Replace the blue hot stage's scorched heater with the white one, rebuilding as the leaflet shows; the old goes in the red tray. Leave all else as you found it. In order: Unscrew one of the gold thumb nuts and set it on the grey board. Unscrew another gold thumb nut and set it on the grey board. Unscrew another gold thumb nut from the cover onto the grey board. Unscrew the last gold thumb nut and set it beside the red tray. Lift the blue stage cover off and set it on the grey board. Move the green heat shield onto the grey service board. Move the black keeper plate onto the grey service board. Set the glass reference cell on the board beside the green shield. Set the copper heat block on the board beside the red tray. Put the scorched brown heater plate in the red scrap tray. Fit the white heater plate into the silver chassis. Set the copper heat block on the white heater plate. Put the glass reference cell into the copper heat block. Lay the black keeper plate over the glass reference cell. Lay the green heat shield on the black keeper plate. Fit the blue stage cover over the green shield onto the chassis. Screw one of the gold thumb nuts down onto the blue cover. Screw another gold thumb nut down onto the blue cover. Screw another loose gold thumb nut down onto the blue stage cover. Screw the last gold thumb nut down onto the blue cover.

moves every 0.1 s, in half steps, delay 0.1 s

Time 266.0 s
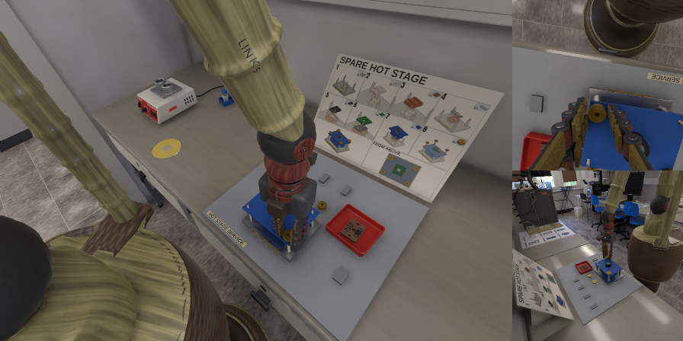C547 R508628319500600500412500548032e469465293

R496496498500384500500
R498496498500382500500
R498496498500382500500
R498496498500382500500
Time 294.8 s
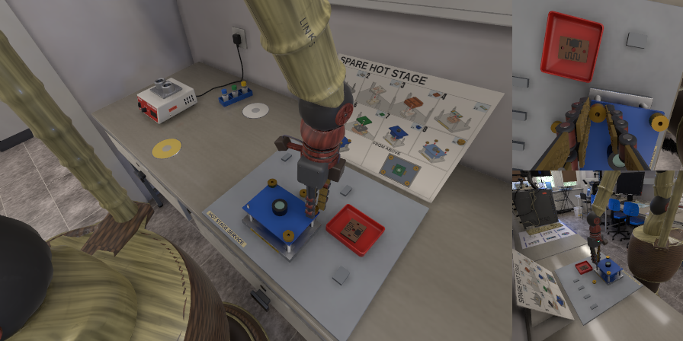C547 R524628335500600500438500422022e478470302

R496498500500614498500
R498498500500614498500
R498498500500616500500
R498498500502616500500
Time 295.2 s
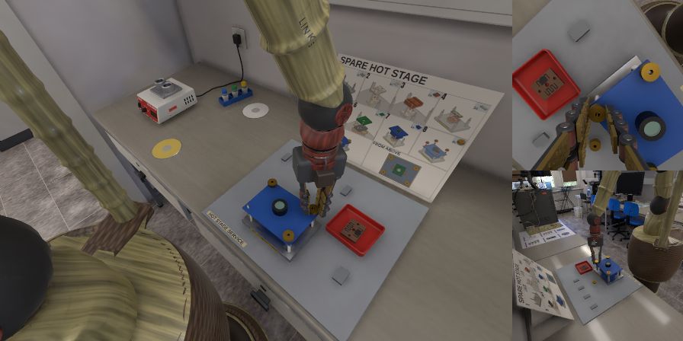C547 R524628335500600500400500497022e478470302

R498498500500608498500
R498498500500568500500
R498498500500524500500
hold
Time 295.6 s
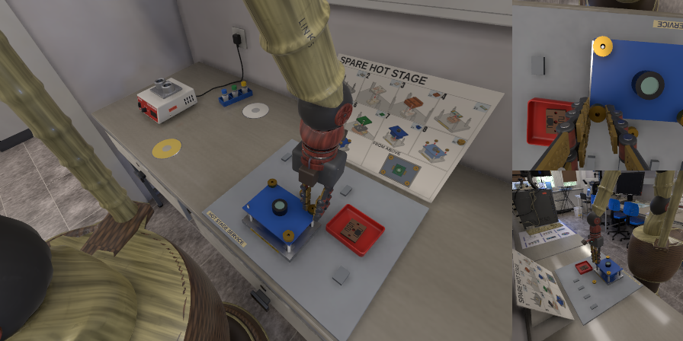C547 R524628335500600500423500564022e478470302

hold
R498498500500498500510
R498498500500492500509
R498498500500476500500
R496498500500456500500
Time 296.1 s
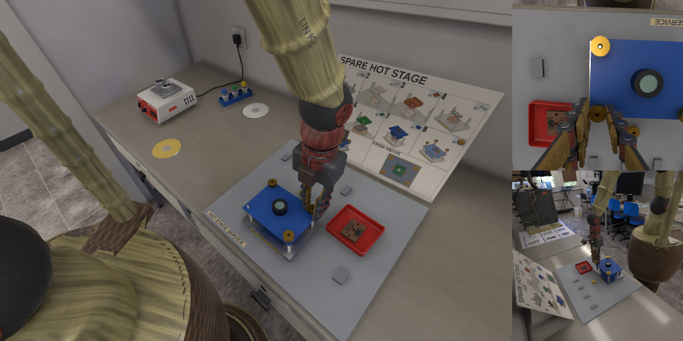C547 R524628335500600500423500563022e478470302

R496498500500422500500
R496498498502394500500
R498496498502384500500
R498496496500382500500
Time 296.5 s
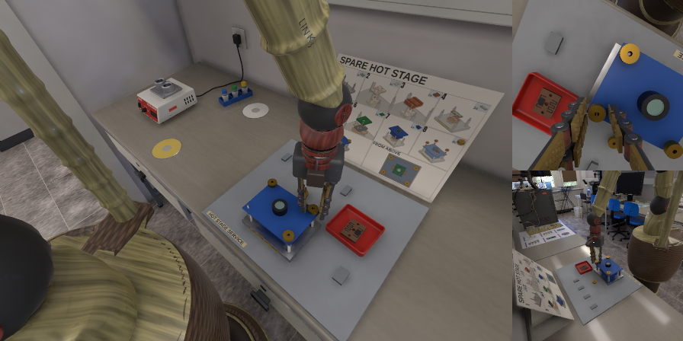C547 R524628335500600500401500514031e478470302

R498496498500382500500
R498496498500382500500
R498496498500382500500
R498496498500382500500
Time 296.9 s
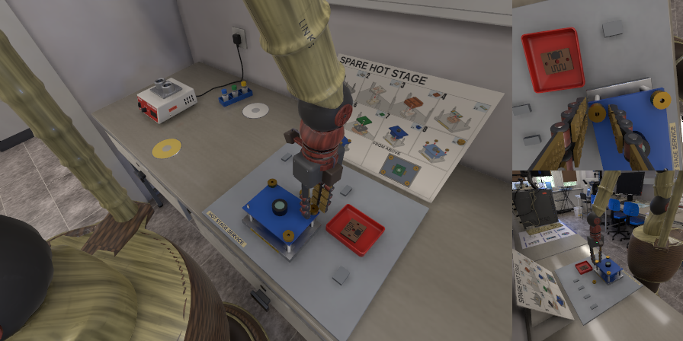C547 R524628335500600500426500432031e478470302

R498498498500382500500
R498498498500382500500
R498496500500380500500
R498496500500380500500
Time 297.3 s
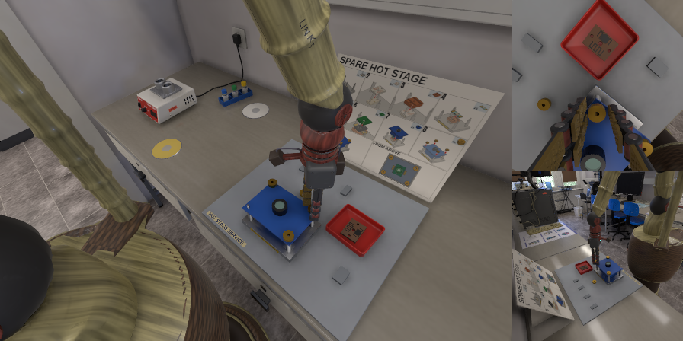C547 R524628335500600500506500400031e478470302

R498496500500382500500
R498496498500382500500
R498496498500382500500
R498498500500382500500
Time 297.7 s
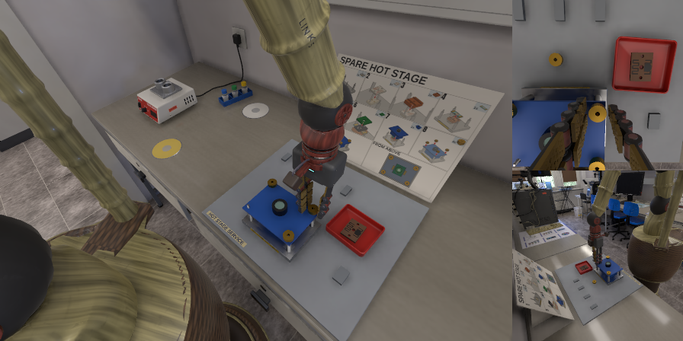C547 R524628335500600500582500442031e478470302

R498498500500382500500
R498496500500382500500
R498496500500382500500
R498496500500382500500
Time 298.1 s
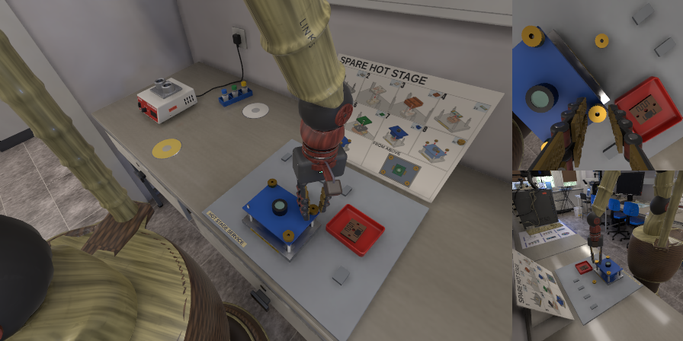C547 R524628335500600500596500527031e478470302

R496496500500380500500
R496496498502388500500
R498496498502432500500
R498496498500476500500
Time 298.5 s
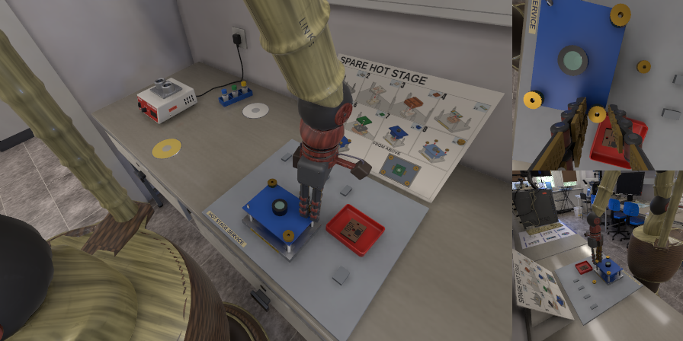C547 R524628335500600500541500591031e478470302

hold
hold
R498498500500504498489
R498498500500506498500
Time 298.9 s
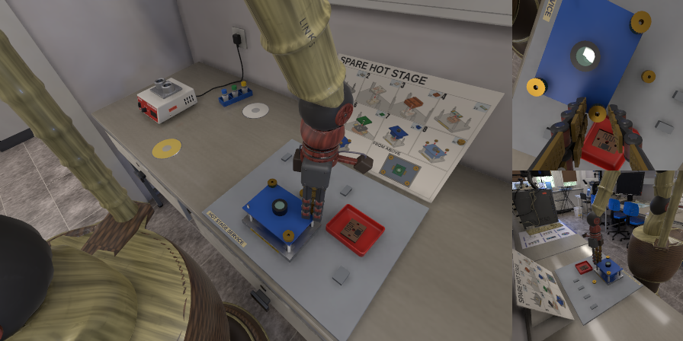C547 R524628335500600500531500595031e478470302

R498496498500508500500
R498496498500512500500
R498496498500522500500
R496498500500536500500
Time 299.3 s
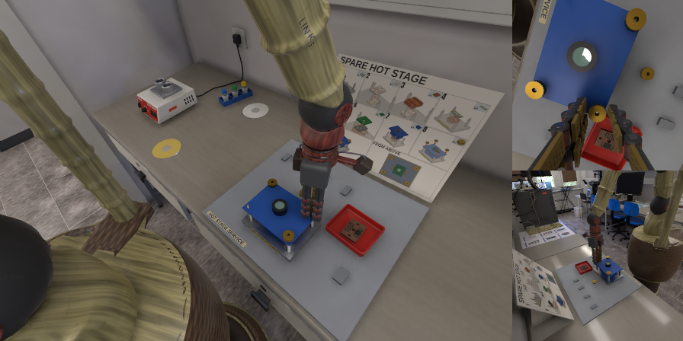C547 R524628335500600500537500593029e478470302

R498496500500570500500
R498496498500602500500
R498498498500616500500
R498498498500618500500
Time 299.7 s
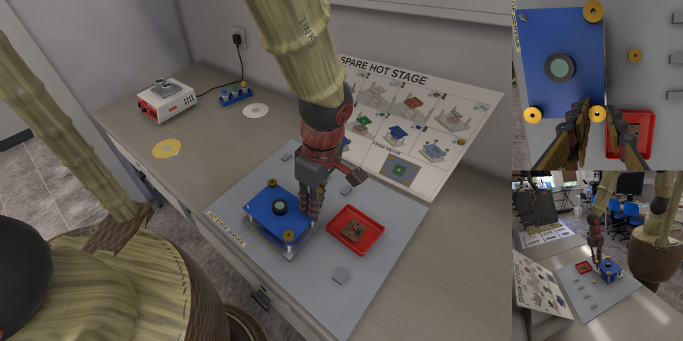C547 R524628335500600500577500564023e478470302

R498498498500618500500
R498498498500618500500
R498498498500618500500
R496496498500620498500
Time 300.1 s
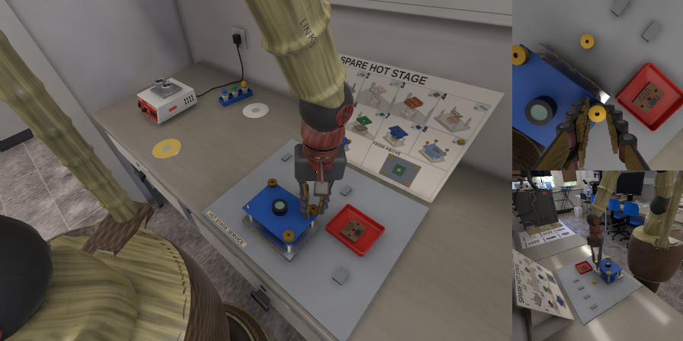C547 R524628335500600500598500481023e478470302

R496496498500620498500
R498498498500618500500
R498498498500618500500
R498498498500618500500
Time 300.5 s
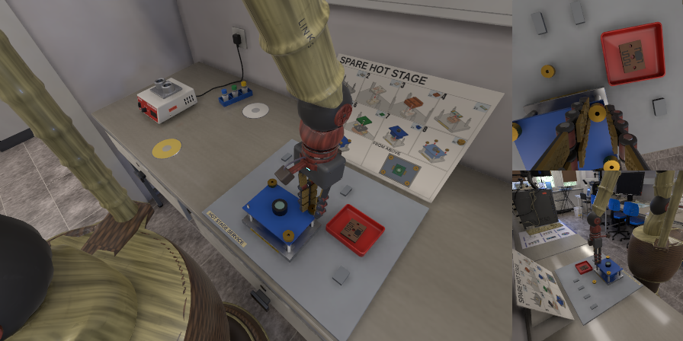C547 R524628335500600500546500411023e478470302

R498498498502618500500
R498498498500620500500
R498496498500620500500
R496498498500618498500
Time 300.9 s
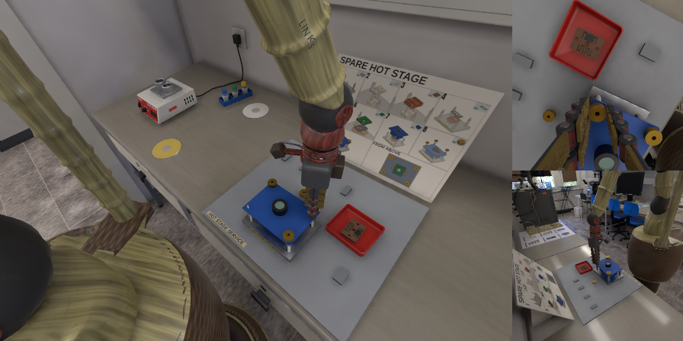C547 R524628335500600500460500408023e478470302

R496498498500618498500
R496498498500618500500
R496498498500620500500
R496498498500620500500
